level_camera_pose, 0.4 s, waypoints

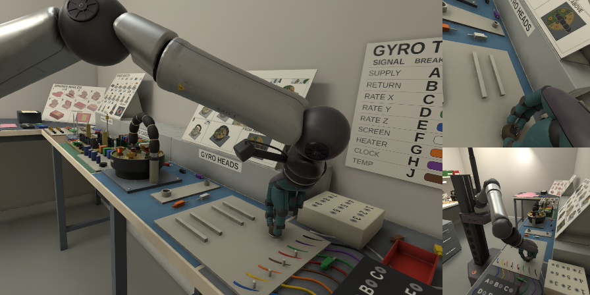R 129 251 453, 0 100 0, 3 0 100, 17, tips 16 30 124, 24 62 125, 6 63 125, -10 40 58, -21 40 53. Base. Camera 1081, 1 21 98, 100 -7 0
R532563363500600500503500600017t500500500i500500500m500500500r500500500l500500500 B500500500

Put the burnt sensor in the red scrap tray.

R533556363500600500510500599003t503525490i498487495m499487494r499501499l500501498
